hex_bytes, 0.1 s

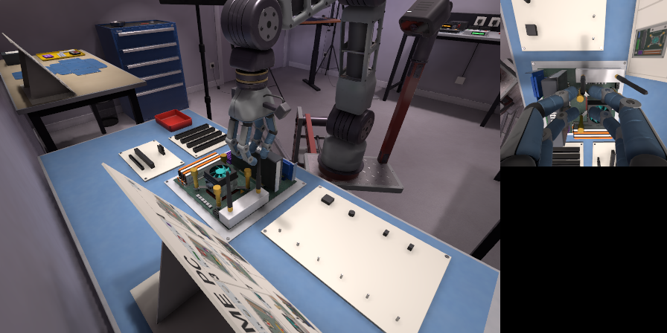R 3 297 462, 0 100 -1, -71 0 -70, 15, tips 18 -16 146, 18 15 147, -18 15 147, -18 -15 146. Base. Camera 439, 0 59 81, 100 1 0

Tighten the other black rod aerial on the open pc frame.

80582F8037FA7FC56DE09800800800800800800800800800800800800800800800
